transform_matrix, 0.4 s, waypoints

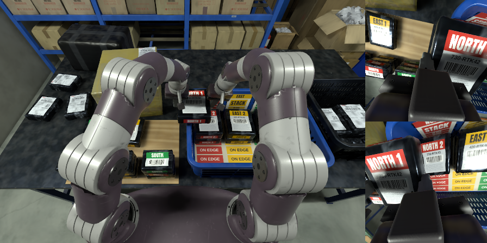R 528 -135 302, 20 16 -97, 4 -99 -16, 0. L 530 32 303, 20 8 -98, 1 -100 -8, 0. Base. Head 0 55. Camera 16 0 898, 57 0 -82, 0 -100 0
right matrix: 0.979 0.040 0.202 0.528 0.006 -0.987 0.163 -0.135 0.206 -0.159 -0.966 0.302; gripper: 0.000
left matrix: 0.980 0.013 0.199 0.530 -0.002 -0.997 0.078 0.032 0.200 -0.077 -0.977 0.303; gripper: 0.000
base: 0.000 0.000 0.000
head: 0.002 0.963

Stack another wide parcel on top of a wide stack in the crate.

right matrix: 0.980 0.040 0.195 0.534 0.005 -0.984 0.176 -0.218 0.199 -0.172 -0.965 0.259
left matrix: 0.977 0.003 0.213 0.540 -0.009 -0.998 0.056 -0.063 0.213 -0.057 -0.975 0.261
